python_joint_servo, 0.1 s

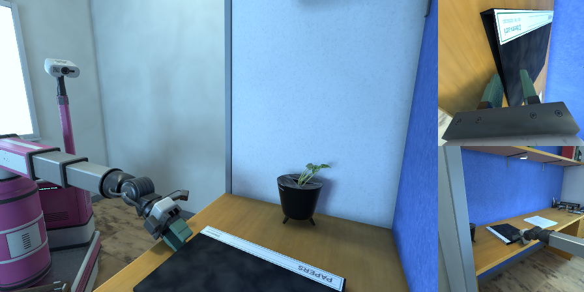R joints -48 87 162 160 -6 -31 98, 631 744 779, 60 58 -54, 40 37 84, 33. Camera 1153 706 1128, -95 25 -20, 26 97 -1
arm.servo_j([-0.831, 1.524, 0.162, 0.160, -0.107, -0.533, 1.712])
arm.gripper.move(0.033)

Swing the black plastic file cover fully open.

arm.servo_j([-0.829, 1.524, 0.168, 0.166, -0.100, -0.528, 1.710])
